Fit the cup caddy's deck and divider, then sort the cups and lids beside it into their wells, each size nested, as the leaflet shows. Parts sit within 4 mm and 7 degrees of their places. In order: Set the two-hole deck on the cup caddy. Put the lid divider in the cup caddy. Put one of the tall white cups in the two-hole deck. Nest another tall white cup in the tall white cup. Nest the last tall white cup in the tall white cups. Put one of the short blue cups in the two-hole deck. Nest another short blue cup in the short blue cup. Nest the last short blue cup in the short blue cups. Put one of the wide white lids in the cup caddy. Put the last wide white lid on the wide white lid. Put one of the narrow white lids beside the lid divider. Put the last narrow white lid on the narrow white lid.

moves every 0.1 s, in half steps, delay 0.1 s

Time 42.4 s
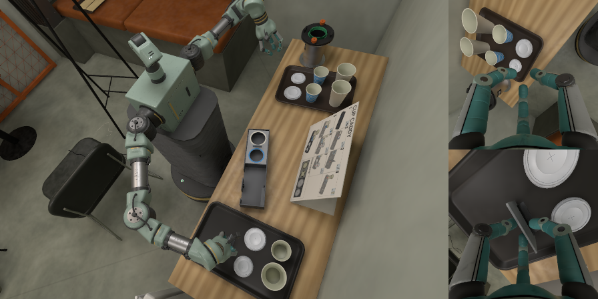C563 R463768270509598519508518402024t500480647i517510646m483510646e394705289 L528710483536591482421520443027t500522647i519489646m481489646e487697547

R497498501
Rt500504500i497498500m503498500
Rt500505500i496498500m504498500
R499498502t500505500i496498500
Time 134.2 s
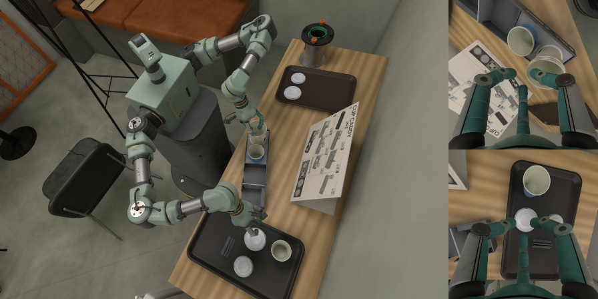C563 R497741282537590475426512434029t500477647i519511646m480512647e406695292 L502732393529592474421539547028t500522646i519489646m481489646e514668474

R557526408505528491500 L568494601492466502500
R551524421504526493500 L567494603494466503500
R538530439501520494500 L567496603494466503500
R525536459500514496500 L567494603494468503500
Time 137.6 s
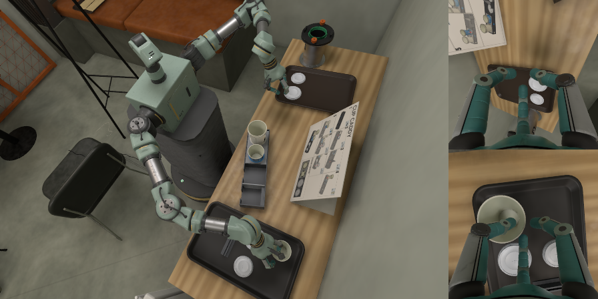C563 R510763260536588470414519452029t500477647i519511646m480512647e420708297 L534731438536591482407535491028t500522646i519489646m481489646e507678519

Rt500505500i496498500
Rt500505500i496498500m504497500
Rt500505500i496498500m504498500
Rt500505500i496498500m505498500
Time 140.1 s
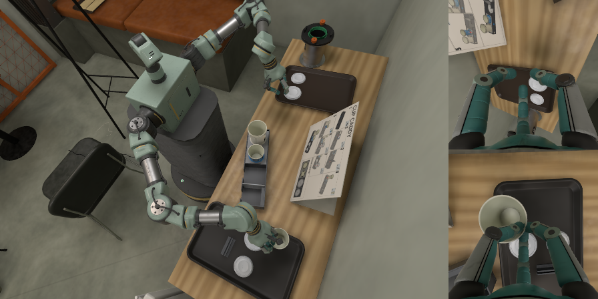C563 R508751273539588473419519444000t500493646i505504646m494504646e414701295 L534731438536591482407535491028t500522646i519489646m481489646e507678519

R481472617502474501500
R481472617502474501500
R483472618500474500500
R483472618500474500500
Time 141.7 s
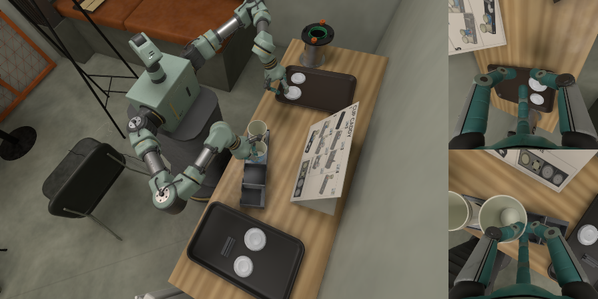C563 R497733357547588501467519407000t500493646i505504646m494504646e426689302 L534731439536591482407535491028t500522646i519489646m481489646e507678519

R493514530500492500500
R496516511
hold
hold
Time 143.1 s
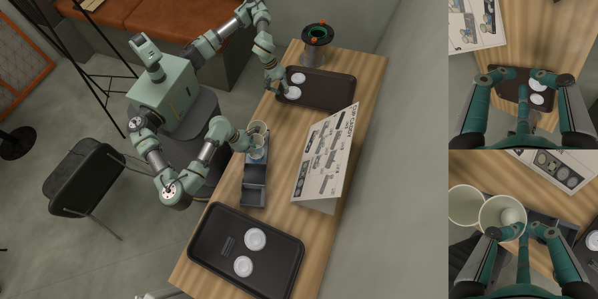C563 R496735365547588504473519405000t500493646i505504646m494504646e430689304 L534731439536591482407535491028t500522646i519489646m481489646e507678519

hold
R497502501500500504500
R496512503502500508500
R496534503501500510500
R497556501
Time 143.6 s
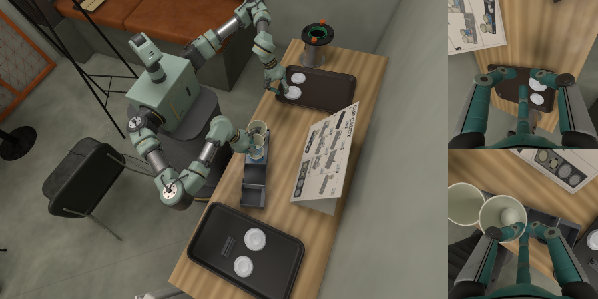C563 R496736365544590505473519406000t500493646i505504646m494504646e431689304 L534731439536591482407535491028t500522646i519489646m481489646e507678519

R497566501
R497564501
R497554501
R497542501
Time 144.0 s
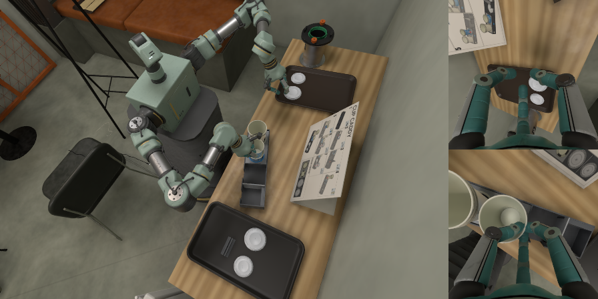C563 R496750365542591505472518406000t500493646i505504646m494504646e432698304 L534731439536591482407535491028t500522646i519489646m481489646e507678519

R498532499
R498526499
R496516498
Rt500510495i489493493m512493493
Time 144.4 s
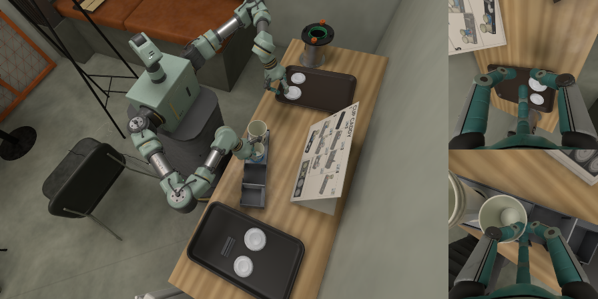C563 R496755365542591505472518406000t500493646i505504646m494504646e432701304 L534731439536591482407535491028t500522646i519489646m481489646e507678519

R497498501t500503499i496498498m504497498
R497496501t500499500i501500500m499500500
R497494501t500498500i502501500m498501500
Rt500497499i503501499m497502499
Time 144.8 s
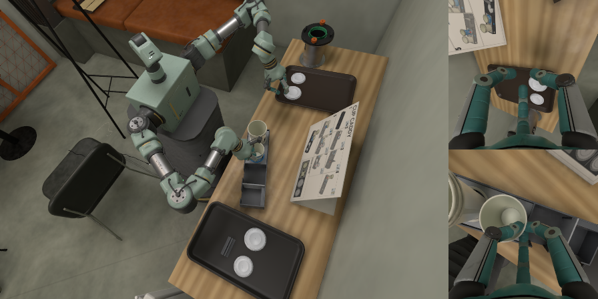C563 R496755365542591505472518406001t500492647i507505646m493505647e432702304 L534731439536591482407535491028t500522646i519489646m481489646e507678519

R498492499t500496499i503502499m496502499
Rt500489499i509505500m491505500
Rt500491500m492504501
Ri507503501
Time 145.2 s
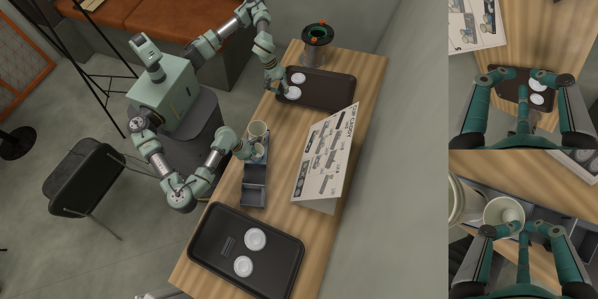C563 R496754365542591505472518406018t500482646i513509646m486509646e432701304 L534731439536591482407535491028t500522646i519489646m481489646e507678519

hold
hold
Rm499500500
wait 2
R497480501 L504498489496494503500t500499500i499500500m501501500
R497464501 L509500475492488507500t500496499i495503498m506503498
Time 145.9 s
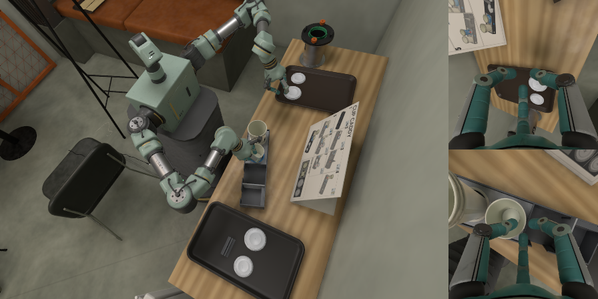C563 R496754365542591505472518406023t500480646i517510646m483510647e432701304 L535731438536591482407535490028t500522646i519489646m481489646e507678519

R501446503497498501500t500503499i496498498m505497498 L516504463488482509500t500497500i498501500m502502500
R507440508495496502500t500502500i499499500m502499500 L519506458487478511500t500497499i497502499m503502499
R522446519487488502500t500504499i495497498m506497498 L524508449483472514500t500493497i492505496m508505496
R535460531481482501500t500508497i490494496m510494495 L528506440481468514500t500499500i499501500m501501500
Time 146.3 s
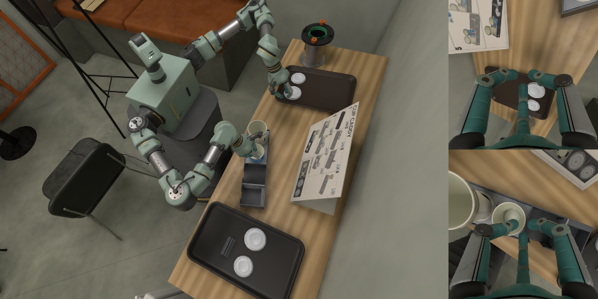C563 R498744366541591503475515404018t500483646i515508645m486508646e434693306 L538732430532592479407526475018t500517645i515491645m485492645e510680513

R548472542476474503500t500501500i499500500m501499500 L531508435480466516500t500496499i495503498m506503498
R554476548472472505500t500497501i504502502m496502502 L530508432479466518500t500503502i504498503m496498503
R557476550470470504500 L530510432479466518500t500498500i498501500m502501500
R555476549469470503500 L530508432477464517500t500503501i503498502m496498502
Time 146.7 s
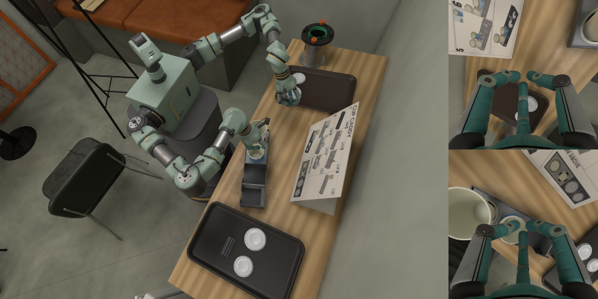C563 R506740373539592496489500401014t500484646i513507645m487507645e443686315 L543734420527593474412513455014t500516645i513493645m487493645e514682505

R549478543472472501500t500499501 L529508434478464515500t500502501
R542480539477476501500 L529508434478464515500
R532484529483482502500 L529508431479464518500i502499501
R522488519487488502500 L530510430479464518500
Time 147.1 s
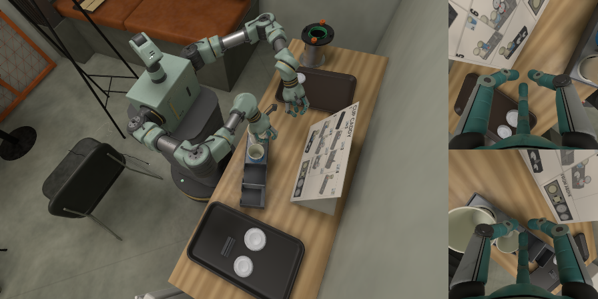C563 R516737381539591487506483402019t500482647i516509646m485509646e453678329 L549736407524592468424497435019t500518646i515491646m485491646e517687496

R510492510493494501500 L531510431477466517500
L530510432478466515500
L529508434478464515500
L527508435480466516500
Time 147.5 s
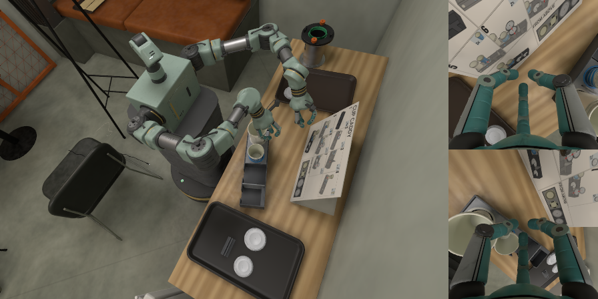C563 R518736383538591484510479403019t500482647i516509646m485509646e455675334 L555738394521589460441479422020t500518647i515491647m484491646e520692486

L527506439481468514500
L523508446483472514500
L516504459485478510500
L509502471490484506500
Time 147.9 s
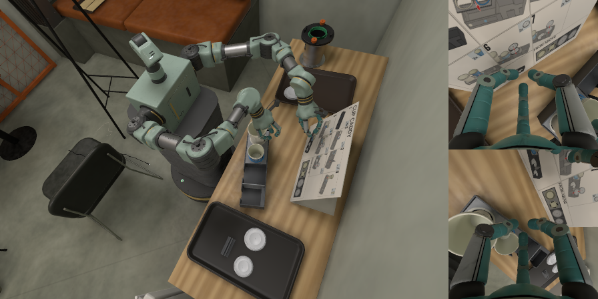C563 R518736383539591484510479403019t500482647i516509646m485509646e455675334 L561740383521587454460465415020t500518647i515491647m484491646e521697476

L504498484
L499498493497496501500
hold
hold
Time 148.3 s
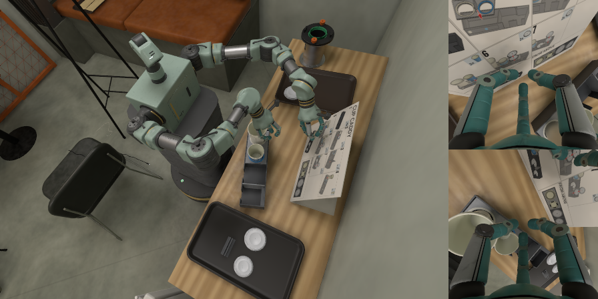C563 R518736383539591484510479403019t500482647i516509646m485509646e455675334 L562741380521585452466461415020t500518647i515491647m484491646e521698473

hold
B500503501
B499511506
B498522513
B497533519
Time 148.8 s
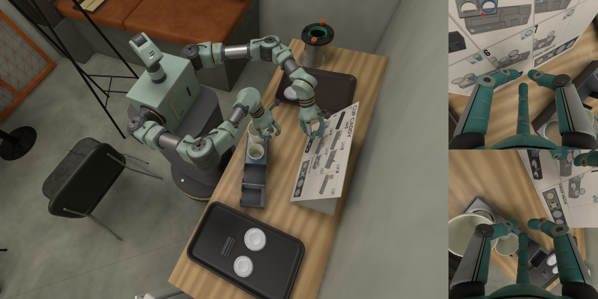C563 R519736384539591485511480403019t500482647i516509646m485509646e457675336 L562741382522585453467461414020t500518647i515491647m484491646e521699475

B496544524
B494552529
B494557532
B494560533
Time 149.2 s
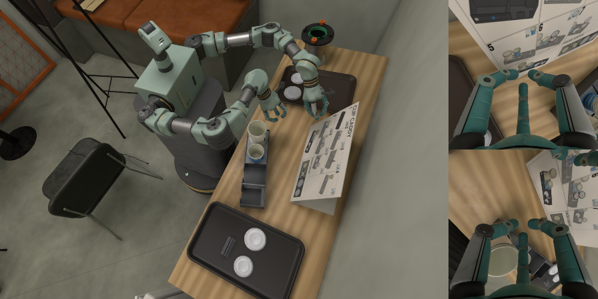C563 R530736415540591488519479404019t500482647i516509646m485509646e474675366 L574741417525585454474461412020t500518647i515491647m484491646e524699510

B493561534
B493559533
B494555531
B495548528
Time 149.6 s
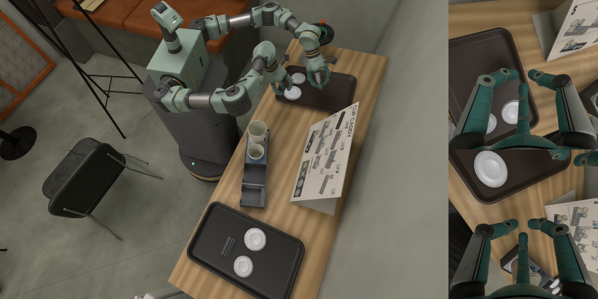C563 R539736449541591491527479406019t500482647i516509646m485509646e485675390 L582741454529585457482461410020t500518647i515491647m484491646e525699538

B496540523
B497530517
B498519510
hold
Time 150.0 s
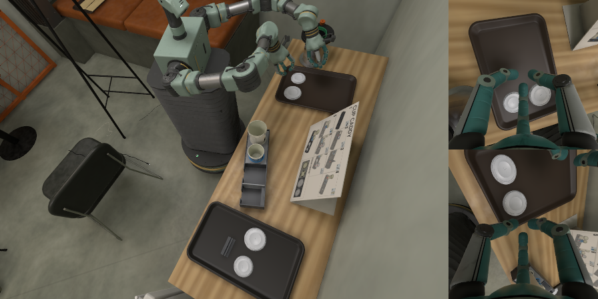C563 R543736476541591494534479408019t500482647i516509646m485509646e494675412 L586741484532585458488460409020t500518647i515491647m484491646e524699563

hold
hold
R498498499
hold
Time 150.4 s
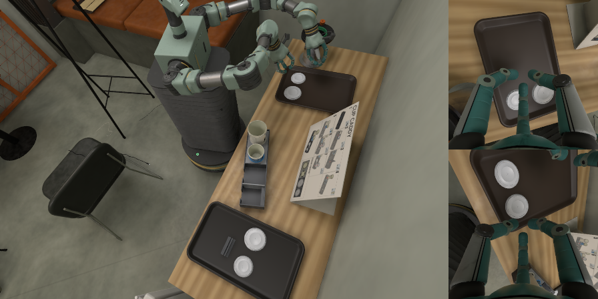C563 R543736477541591495534479408019t500482647i516509646m485509646e495675415 L586741486533585459488461409020t500518647i515491647m484491646e523698565

hold
hold
hold
hold
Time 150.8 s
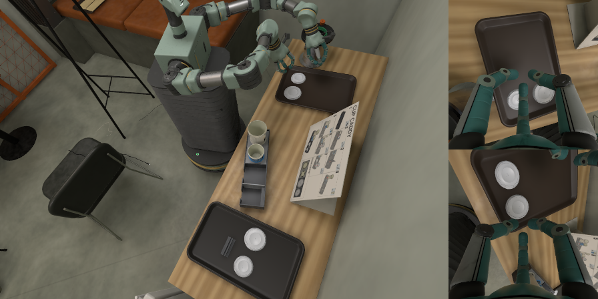C563 R544736478541591495534479408019t500482647i516509646m485509646e495675415 L586741487533585459489461409020t500518647i515491647m484491646e523699566

R497512496 L496512495
R497528496 L497532496
R497550494 L497558494
R498564492 L497576489
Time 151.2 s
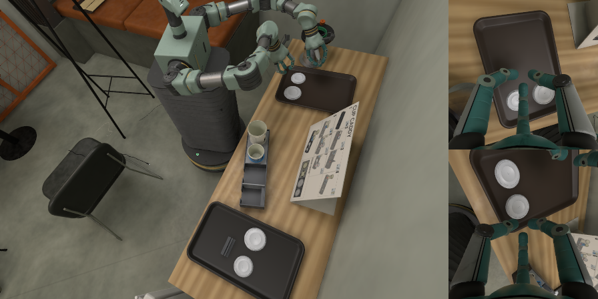C563 R543738478541591495534479408019t500482647i516509646m485509646e495677415 L586743486533585459489461409020t500518647i515491647m484491646e523700566

R497582489 L498586487
R497590489 L498586487501502498500
R497588489 L498576492
R498578492501500498500 L497566494
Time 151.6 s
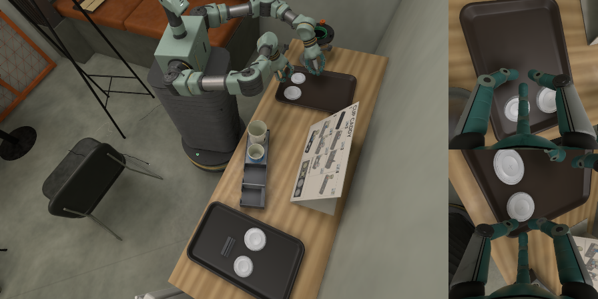C563 R544752476541591495534479408019t500482647i516509646m485509646e497685414 L586758485532585459488461409020t500518647i515491647m484491646e523709564

R497566496 L496552495500500500500
R496558495 L495540497
R496546498 L496524500
R498536499
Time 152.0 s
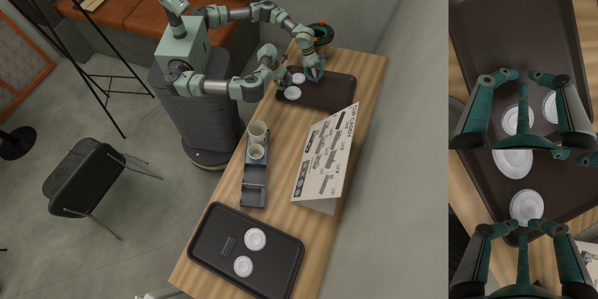C563 R543767475542591495534479408019t500482647i516509646m485509646e498696413 L586770484532585459488461409020t500518647i515491647m484491646e523716563

R498520499
R498506499
hold
L498496499
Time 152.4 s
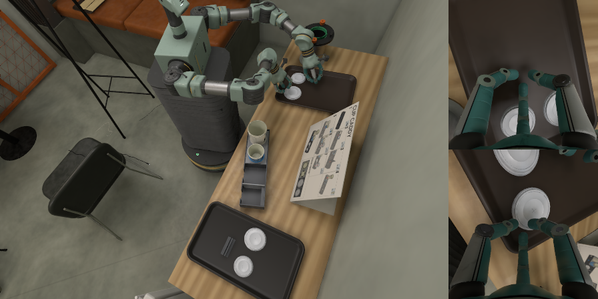C563 R543771475542591495534479408019t500482647i516509646m485509646e498698414 L586771484532585459488461409020t500518647i515491647m484491646e523716563

hold
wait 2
R497510501
R497524501498502499500
R497530501
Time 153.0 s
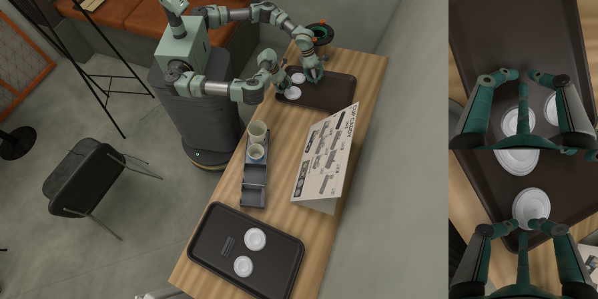C563 R543773475542591495534479408019t500482647i516509646m485509646e499699414 L586771484532585459488461409020t500518647i515491647m484491646e523716563

R500526500
R505516498
R513510498
R523502496
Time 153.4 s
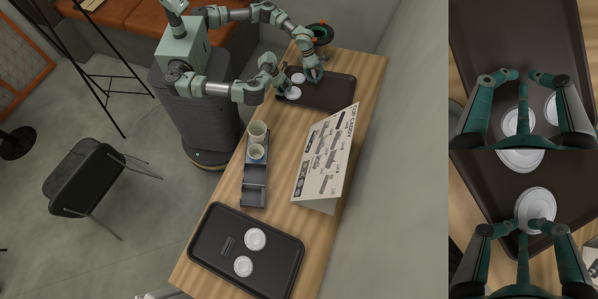C563 R545777475542591494533478408019t500482647i516509646m485509646e499702415 L586771484532585459488461409020t500518647i515491647m484491646e523716563

R532498495
R541498495e502516508
R547498494
R548498492
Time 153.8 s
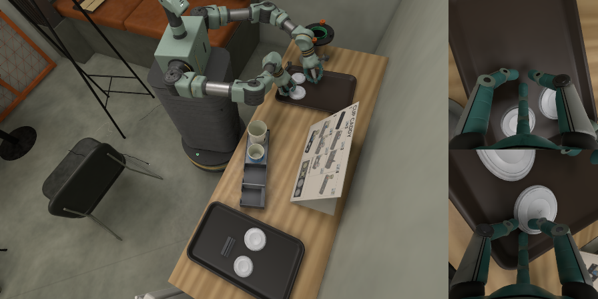C563 R551777474542591494533478408019t500483646i516509646m485509646e499703416 L586771484532585459488461409020t500518647i515491647m484491646e523716563

R550496491
R550496491
R550496493
R550496493
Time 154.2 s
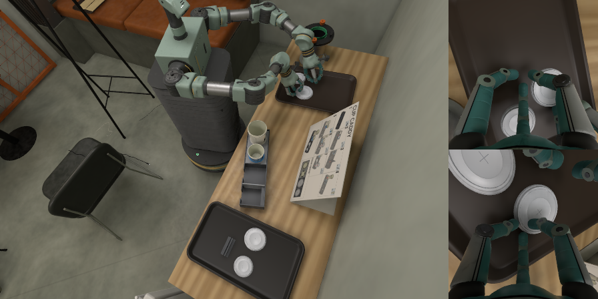C563 R562777473542591494533478408019t500482647i516509646m485509646e500705419 L586771484532585459488461409020t500518647i515491647m484491646e523717563

R550498493
R544498495
R541496488
R526490487500506504500
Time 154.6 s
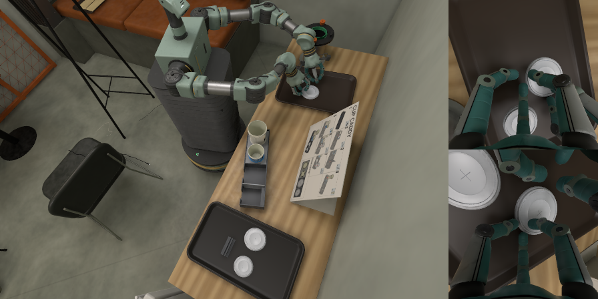C563 R569777474546589496536477410019t500482647i516509646m485509646e500706421 L588771485530586459488461409020t500518647i515491647m484491646e523716562

R510482485
R504472484501514514500
R504468484506514515500
R513472480515516515500
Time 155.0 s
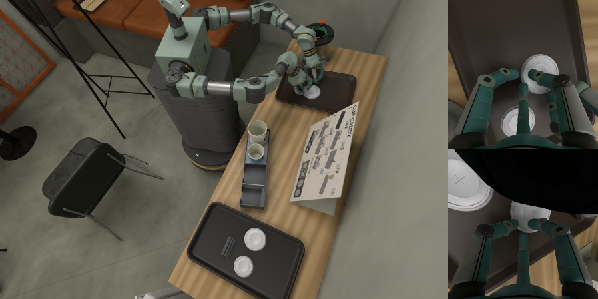C563 R570774472546589497536478409019t500482647i516509646m485509646e500705420 L587771484529586459488461409020t500518647i515491647m484491646e523716562

R525476468524520515500
R531488460532522517500
R530496462536522518500
R530496462539520512500
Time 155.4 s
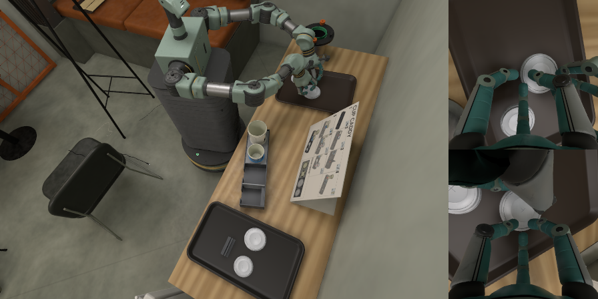C563 R575771467539592508527497404019t500482647i516509646m485509646e499707416 L586771484531586459488461409020t500518647i515491647m484491646e523717563

R531496460538520510500
R531498460538518510500
R529498459536516509500
R526496464533514507500
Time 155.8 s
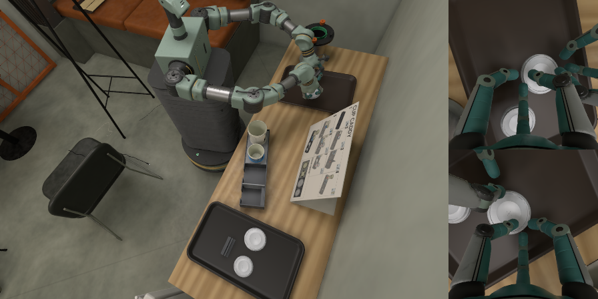C563 R580771461536590524516519403019t500482647i516509646m485509646e498711413 L586771484532585459488461409020t500518647i515491647m484491646e523717563

R521498470529512505500
R516496479523510504500
R510498485517508502500
R505496491
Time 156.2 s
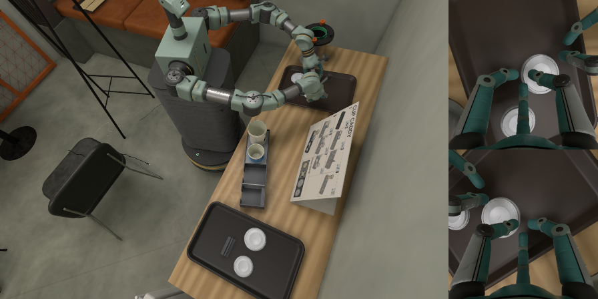C563 R585771457535586537508536407019t500482647i516509646m485509646e497716412 L586771484532585459488461409020t500518647i515491647m484491646e523717563

R500496496504502500500
R496496500
hold
hold
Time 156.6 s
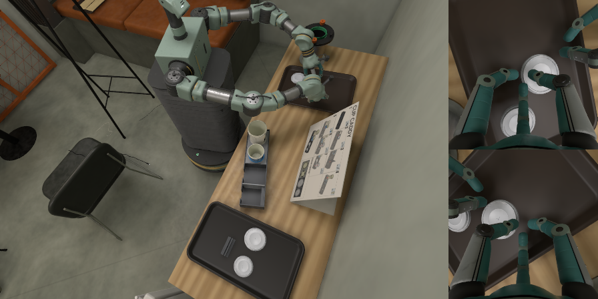C563 R585771456535585539507539408019t500482647i516509646m485509646e497716412 L586771484532585459488461409020t500518647i515491647m484491646e523717563

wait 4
R495496502
hold
hold
hold
R489500508 L488502509
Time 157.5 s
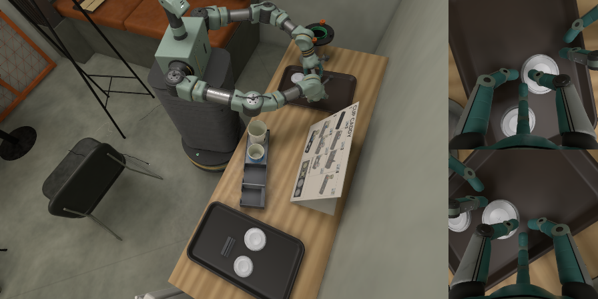C563 R585771456535585539507539408019t500482647i516509646m485509646e497716412 L586771484532585459488461409020t500518647i515491647m484491646e523717563

R482506515500498500500 L480506519500498500500
R482512515 L482512520
R489514508 L490514510
R495516502 L495518502
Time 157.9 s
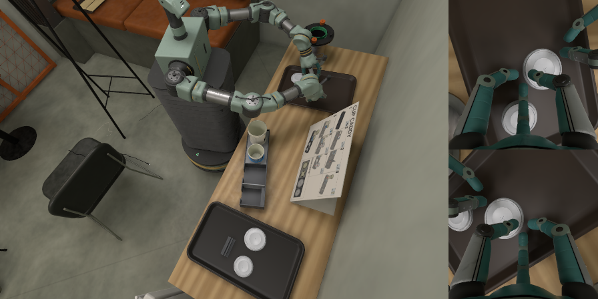C563 R583772458534585539508539408019t500482647i516509646m485509646e496717411 L584772486533585459488461409020t500518647i515491647m484491646e522718567

R496516498 L496518498
R496514498 L498516499
R496512500 L498512499
R495508502 L497508501
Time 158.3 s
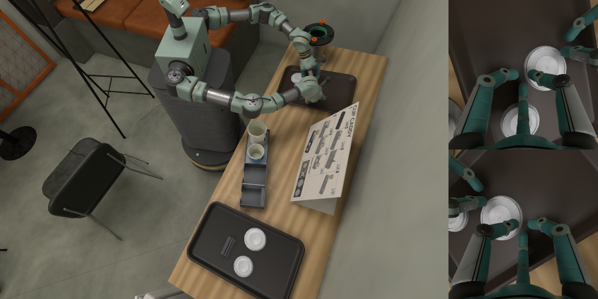C563 R583776458534585539508539408019t500482647i516509646m485509646e496719411 L584776486532585459489461409020t500518647i515491647m484491646e522720567

R496504500 L496504500
R496500500
hold
Lm499499501
Lm498498501
Rm499501501
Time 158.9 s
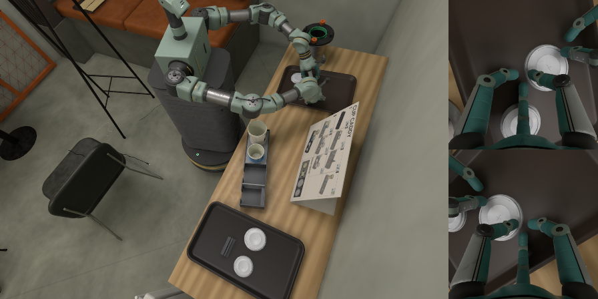C563 R583777458534585539508539408019t500482647i516509646m485508646e496720411 L584777487532585459488461409019t500518647i515491647m486492646e522720566

Lm498498502
R497496501m498502501 L498496499m497498502
R497494501 L498494499m497497502
R498494504 L497494496
R497496505 L497496494
R496496507 L498498492m497498501
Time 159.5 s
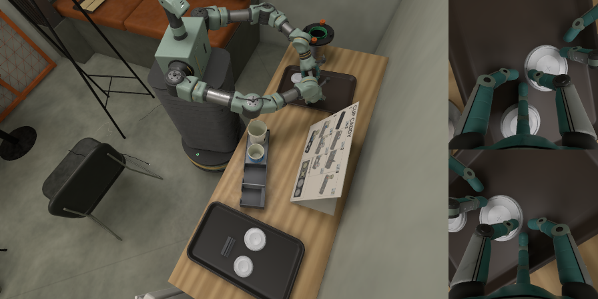C563 R583777459534585539508539408020t500482647i516509646m484510647e496720412 L584777486532585459489461409020t500518647i515491647m485490647e522720566

R496498507 L499498490
R495498509 L499500490
R495500509m500499500 L497500489
hold
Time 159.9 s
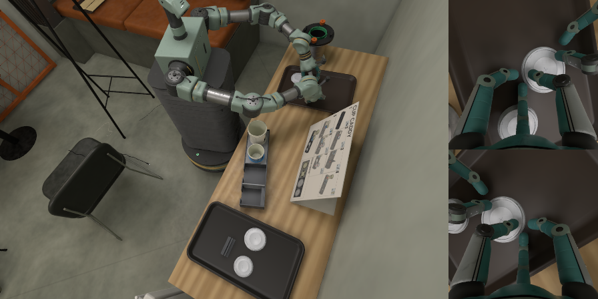C563 R583777460534585539508539408020t500482647i516509646m485510647e497720412 L584777485532586460488461409020t500518647i515491647m485490646e522720565

R497498505 Lm496500501
R498496504m499498500 L499498497m495502501
R498494504m499497500 L499496497
R496492503 L499494497m495503502
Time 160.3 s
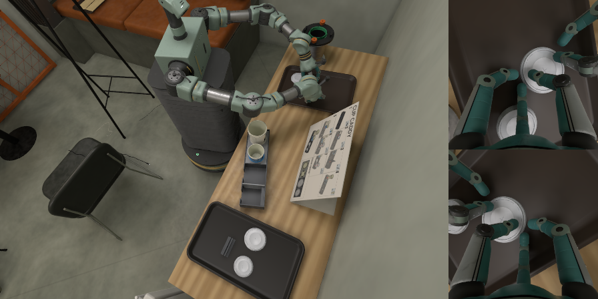C563 R583776460534586539508539408020t500482647i516509646m485511647e497720413 L584777484532586460488461409021t500518647i515491647m485489646e522720564

R496490503m499496500 L496490498
R496488503 L496488498m496504501
R496486503m499495500 L496488498
Rm499495499 L496490498m499505500
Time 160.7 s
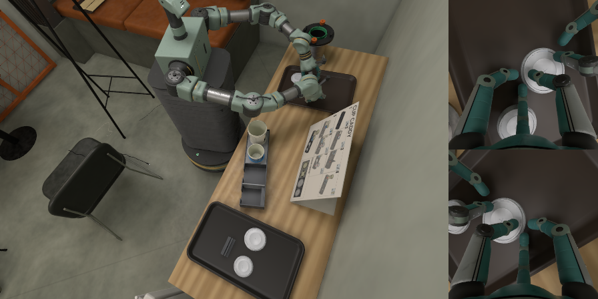C563 R584775460534586539508539408021t500482647i516509646m484511647e497719413 L584776484532586460488461408022t500518647i515491647m482488648e522720565

Rm500494499 Lm500506499
Lm501506499
L497494496m502507498
Rm499494499 Lm503507498
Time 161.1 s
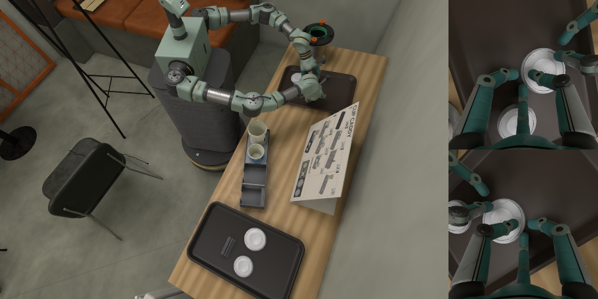C563 R584775460534586539508539408020t500482647i516509646m485510647e497719412 L584775484532586460488461408023t500518647i515491647m481489648e522719565

R494494503m499494499 L497492496m504507497
R490484506 L493482496m504507497
R485474510m499493499 L488472498m503507497
R477466513501502503500 L479466500500502500500m502508498
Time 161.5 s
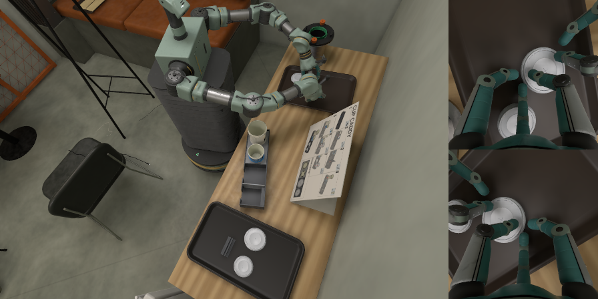C563 R583774460534586539508538408020t500482647i516509646m484511647e497719412 L583774485532586460488462408021t500518647i515491647m484489647e522719565

R469466515503504504500 L473466503501504503500
R458476518503508506500m499492499 L467472507499508506500
R450486520504510509500 L461482508500510509500m500508499
R442492523503514511500 L453490511500514512500m500509499
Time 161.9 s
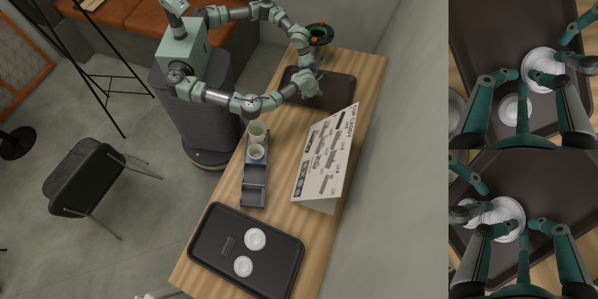C563 R578769462533586538503539408020t500482647i516509646m484511647e495716407 L579769486529587460487462409020t500518647i515491647m486490646e522715568

R434494525504516514500m500491499 L446494511501516514500
R425496529505518516500 L439494515502518517500
R419496531506520519500m500490498 L437494515501520519500m499509498
R419496531506520519500 L436494513501522519500
